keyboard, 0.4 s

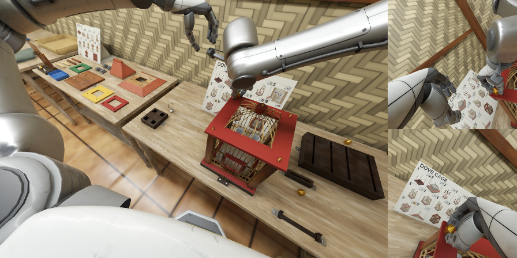R 173 308 435, 0 100 0, 71 0 70, 16, tips 16 34 133, 25 68 135, 6 66 135, -11 47 60. L 38 153 519, 32 94 13, -87 34 -35, 42, tips 14 -22 134, 25 -80 135, 7 -80 135, -11 -80 131. Base. Camera 584, 0 77 64, 100 0 0

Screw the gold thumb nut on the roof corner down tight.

R> a1 q1 thumb -1 -26 10 index 2 15 5 middle 0 13 5
